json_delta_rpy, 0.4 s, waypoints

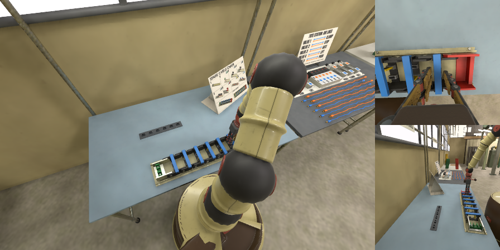R 260 -380 891, -1 0 -100, -25 -97 0, 33. Base. Camera 33 143 1732, 48 -35 -81, -59 -81 0

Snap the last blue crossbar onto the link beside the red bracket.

{"arm": {"position": {"x": 2.4, "y": -1.5, "z": 72.5}, "grip": 0.55}, "base": {"forward": 0.1, "left": 0.0, "turn_left": 0.0}}
